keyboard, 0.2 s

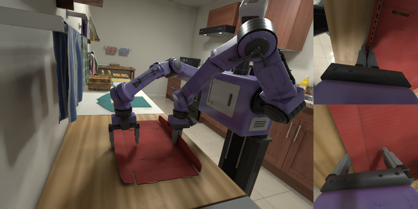R -96 368 609, 9 100 3, 95 -9 31, 91. L 132 378 679, 0 100 0, -95 0 -31, 6. Base. Camera 393, 3 30 95, 99 -11 0

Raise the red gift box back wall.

R> d3 r7 w1 x1 L> x6
